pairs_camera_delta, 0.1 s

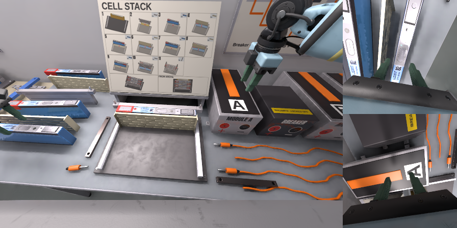R 282 -116 456, 0 64 77, -7 77 -63, 50. L -565 38 439, 0 65 76, -7 76 -64, 52. Base. Head 0 50. Camera 463, 0 -64 -77

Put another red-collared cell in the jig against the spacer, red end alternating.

R: position x=+0 y=+0 z=+0 | L: position x=+0 y=+3 z=+3 rotation rx=+0.0 ry=-0.2 rz=-0.2
